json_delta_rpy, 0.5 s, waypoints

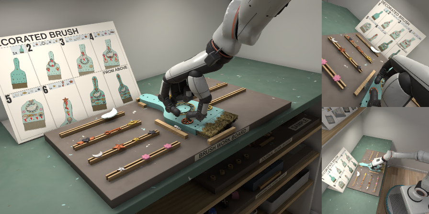R 468 -325 854, 3 -1 -100, 99 -15 3, 9, tips 25 45 155, 25 86 156, 9 64 89, -15 61 80, -32 59 73. Base. Camera 183 320 1205, 44 -80 -41, -89 -46 -4

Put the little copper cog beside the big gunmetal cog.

{"arm": {"position": {"x": 18.4, "y": -78.3, "z": 4.4}, "rotation": {"roll": 0.1, "pitch": 0.1, "yaw": 19.3}, "grip": 0.05, "thumb": {"thumb_x": 0.0, "thumb_y": 1.0, "thumb_z": 0.0}, "index": {"index_x": 0.0, "index_y": 1.6, "index_z": 0.0}, "middle": {"middle_x": 0.0, "middle_y": -3.0, "middle_z": 13.0}, "ring": {"ring_x": 0.9, "ring_y": -4.1, "ring_z": 13.3}, "little": {"little_x": 1.4, "little_y": -2.9, "little_z": 8.6}}}
